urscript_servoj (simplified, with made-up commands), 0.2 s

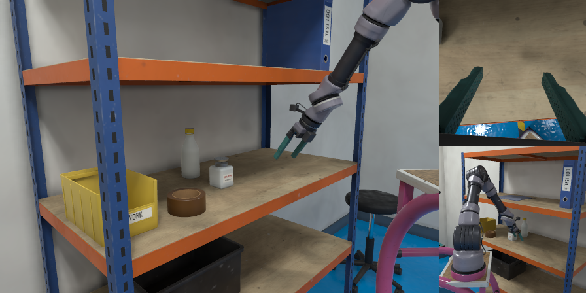R joints -93 42 -35 115 -58 -10 -78, 534 470 103, 41 41 -81, 59 -80 -10, 80. Camera -557 696 339, 98 1 -18, 1 -100 -1
servoj([-1.6200, 0.7274, -0.6145, 2.0040, -1.0063, -0.1658, -1.3658])
rq_move(0)

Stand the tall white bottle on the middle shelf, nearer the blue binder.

servoj([-1.7691, 0.8801, -0.8187, 1.9613, -0.7155, -0.3539, -1.4946])
